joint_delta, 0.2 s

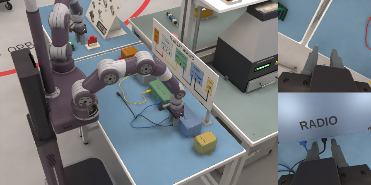R joints 13 48 21 76 0 36 -15, 506 -289 65, -3 0 -100, 5 -100 -1, 32. L joints 58 19 25 100 0 36 -36, 260 509 181, 0 0 -100, 39 -92 0, 32. Torso joints 789. Base. Camera -204 -1270 1349, 34 66 -67, 90 -44 1

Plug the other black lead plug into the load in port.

R496411521582497488447503 L500500500500500500499500 B500500500
